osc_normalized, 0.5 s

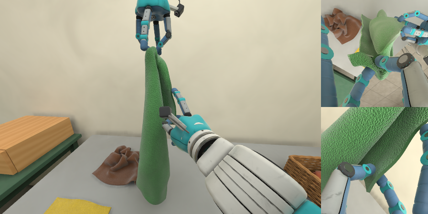R 468 0 394, 93 37 -6, 37 -93 1, 2, tips 0 -7 121, 78 0 121, 0 8 120, -82 0 119. L 510 64 574, 0 1 -100, -9 -100 -1, 4, tips 0 10 120, 83 0 119, 0 -7 119, -76 0 121. Base. Head 6 20. Camera 169 9 536, 93 9 -34, 10 -99 0

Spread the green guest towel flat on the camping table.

[0.020, -0.074, 0.010, -0.232, 0.036, 0.018, 1.00, 0.000, 0.000, 0.000, -0.010, 0.000, 0.003, 0.000, 0.000, 0.000, 0.000, 0.000, 0.000, 0.014, 0.033, -0.037, 0.000, 0.001, -0.022, 1.00, 0.000, 0.000, 0.000, 0.000, 0.000, 0.000, 0.000, 0.000, 0.000, 0.000, 0.000, 0.000, 0.000, 0.000, 0.000, 0.000, 0.000]
